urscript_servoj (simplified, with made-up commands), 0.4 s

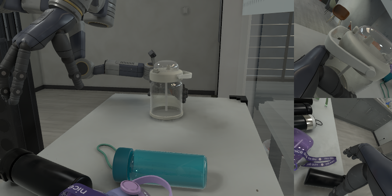R joints -12 81 76 80 -109 -81 57, 422 -508 230, 0 0 -100, -55 -83 0, 96, tips 15 -12 123, 21 106 124, 4 106 125, -13 107 122, -28 104 102. L joints -31 19 45 69 66 -66 -13, 543 6 78, -6 -96 -28, -100 7 -2, 96, tips 14 10 122, 21 -115 117, 4 -114 120, -13 -112 119, -28 -109 99. Torso joints 555. Camera 692 -887 342, -23 93 -29, 97 23 -3
right: servoj([-0.2079, 1.4150, 1.3305, 1.3936, -1.9080, -1.4203, 0.9972])
right: rq_move(0)
right: set_thumb([0.015, -0.012, 0.123])
right: set_index([0.021, 0.106, 0.124])
right: set_middle([0.004, 0.106, 0.125])
right: set_ring([-0.013, 0.107, 0.122])
right: set_little([-0.028, 0.104, 0.102])
left: servoj([-0.5398, 0.3390, 0.7938, 1.2055, 1.1497, -1.1535, -0.2270])
left: rq_move(0)
left: set_thumb([0.014, 0.010, 0.122])
left: set_index([0.021, -0.115, 0.117])
left: set_middle([0.004, -0.114, 0.120])
left: set_ring([-0.013, -0.112, 0.119])
left: set_little([-0.028, -0.109, 0.099])
set_torso([0.555])

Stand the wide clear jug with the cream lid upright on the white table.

right: servoj([-0.2072, 1.4147, 1.3303, 1.3898, -1.9087, -1.4215, 0.9998])
left: servoj([-0.5352, 0.3429, 0.7940, 1.1874, 1.1492, -1.1506, -0.2403])
left: set_thumb([0.015, 0.001, 0.124])
left: set_index([0.021, -0.111, 0.119])
left: set_middle([0.004, -0.110, 0.121])
left: set_ring([-0.013, -0.109, 0.120])
